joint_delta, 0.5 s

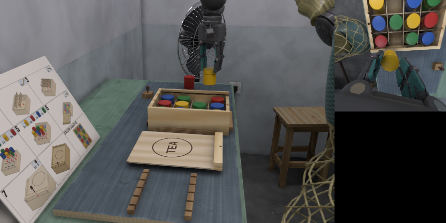R joints 149 49 33 132 -66 -65 7, 532 -245 189, 0 -1 -100, 78 -62 1, 43. Torso joints 596. Base. Camera 857 827 469, -14 -91 -38, -99 16 -1

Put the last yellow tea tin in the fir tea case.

R433461554456503509338490 B500500500
